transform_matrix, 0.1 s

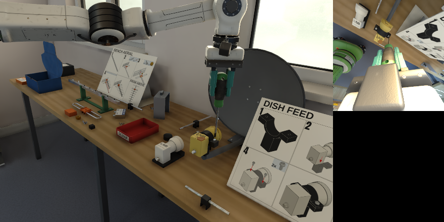R 796 -493 304, 0 0 -100, 58 -82 0, 33. Base. Camera 169 -772 526, 74 55 -39, 61 -79 2
matrix: 0.816 0.579 -0.002 0.796 0.579 -0.816 -0.004 -0.493 -0.004 0.002 -1.000 0.304; gripper: 0.033
base: 0.000 0.000 0.000

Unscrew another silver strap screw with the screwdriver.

matrix: 0.996 0.085 -0.004 0.796 0.085 -0.996 -0.002 -0.493 -0.004 0.002 -1.000 0.304; gripper: 0.000
